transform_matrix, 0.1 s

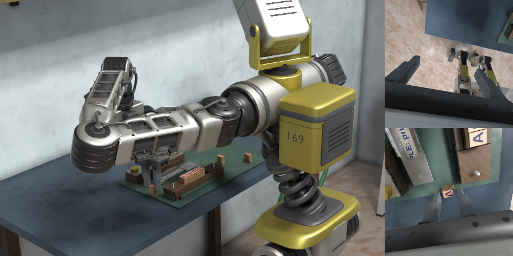R 447 61 47, 0 -1 -100, -100 -2 0, 32. L 287 295 272, 0 0 -100, 0 -100 0, 110. Base. Camera -811 1214 895, 64 -68 -37, -74 -68 -3
right matrix: 0.021 -1.000 0.000 0.447 -1.000 -0.021 -0.009 0.061 0.009 0.000 -1.000 0.047; gripper: 0.032
left matrix: 1.000 0.000 0.000 0.287 0.000 -1.000 0.000 0.295 0.000 0.000 -1.000 0.272; gripper: 0.110
base: 0.000 0.000 0.000

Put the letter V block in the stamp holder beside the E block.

right matrix: 0.022 -1.000 0.002 0.447 -1.000 -0.022 -0.008 0.062 0.008 -0.002 -1.000 0.037
